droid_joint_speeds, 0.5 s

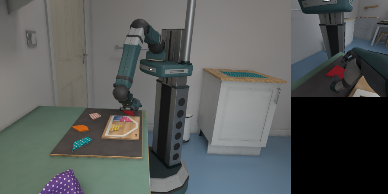R joints -42 69 82 81 -121, 350 214 32, 3 -67 -74, -100 2 -6, 32, tips 16 15 108, 16 79 109, 6 44 74. Torso joints 702. Base. Camera 788 1168 434, -47 -83 -29, -88 48 5

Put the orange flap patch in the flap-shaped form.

[0.00, 0.05, -0.04, -0.01, -0.01, 0.67, 0.000, 0.000, 0.000, 0.000, 0.000, 0.000, 0.000, 0.000, 0.000, 0.000, 0.000, 0.000, 0.000]
